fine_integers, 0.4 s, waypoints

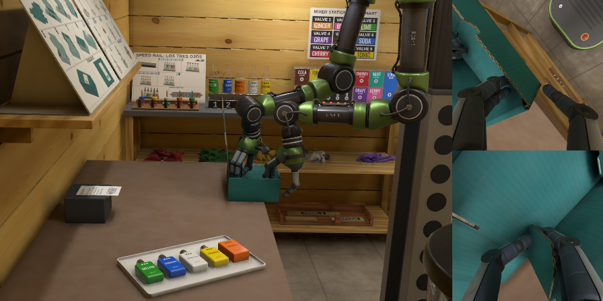R 487 -81 816, 30 21 -93, 60 72 35, 0, tips 0 1 141, 12 14 148, -12 12 147. L 380 110 848, 26 -27 -93, -62 69 -38, 50, tips 0 33 145, 12 -32 146, -12 -35 147. Base. Camera 629 1788 1422, -5 -96 -27, -100 4 3
48652,-8125,81597,10125,27117,4456,0,0,121,14074,1151,1450,14755,-1152,1183,14669,38005,11030,84776,-10628,27485,-5319,4978,0,3335,14517,1151,-3227,14627,-1151,-3479,14694,0,0,0

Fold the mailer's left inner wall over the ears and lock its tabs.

48344,-8273,80533,10168,27311,4205,0,0,2464,12471,1152,-1630,13189,-1151,-1560,13247,38901,11605,84055,-6829,29935,-3252,4564,0,3341,14512,1151,-3298,14630,-1152,-2579,14594,-7,3,0
